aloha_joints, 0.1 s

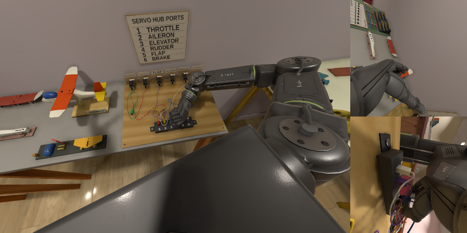R joints 70 65 -96 116 -33 60 15, 330 -105 48, 17 84 -52, -96 25 10, 3, tips 15 27 91, 15 48 92, 5 38 53, -9 37 47, -18 35 43. L joints -12 106 42 141 -111 60 -12, 461 211 361, 68 -69 -25, -56 -71 43, 81, tips 13 10 103, 18 -89 104, 3 -89 105, -11 -90 102, -24 -88 86. Torso joints 703. Base. Head -26 60. Camera 112 -28 490, 44 -21 -87, -43 -90 0
[-0.214, 1.857, 0.742, 2.453, -1.934, 1.040, -0.215, 1.00, 0.013, 0.010, 0.103, 0.018, -0.089, 0.104, 0.003, -0.089, 0.105, -0.011, -0.090, 0.102, -0.024, -0.088, 0.086, 1.217, 1.143, -1.682, 2.030, -0.578, 1.049, 0.267, 0.04, 0.015, 0.027, 0.091, 0.015, 0.048, 0.092, 0.005, 0.038, 0.053, -0.009, 0.037, 0.047, -0.018, 0.035, 0.043, 0.703, 0.000, 0.000, 0.000, -0.446, 1.053]

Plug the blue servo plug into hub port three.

[-0.214, 1.857, 0.742, 2.453, -1.934, 1.040, -0.215, 1.00, 0.013, 0.010, 0.103, 0.018, -0.089, 0.104, 0.003, -0.089, 0.105, -0.011, -0.090, 0.102, -0.024, -0.088, 0.086, 1.210, 1.151, -1.678, 2.043, -0.595, 1.028, 0.237, 0.00, 0.015, 0.034, 0.087, 0.016, 0.041, 0.088, 0.005, 0.038, 0.053, -0.009, 0.037, 0.046, -0.018, 0.035, 0.043, 0.703, 0.000, 0.000, 0.000, -0.445, 1.051]
